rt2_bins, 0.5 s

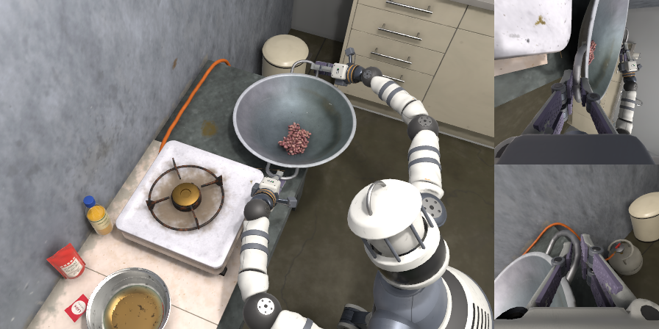R 495 -762 114, 87 -30 -40, -49 -67 -56, 13. L 457 -253 118, 2 -85 -53, 6 -53 85, 10. Camera 260 477 1304, 21 -52 -83, -92 -39 0

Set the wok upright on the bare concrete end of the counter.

0 126 126 117 127 127 126 255 127 126 117 128 128 128 255
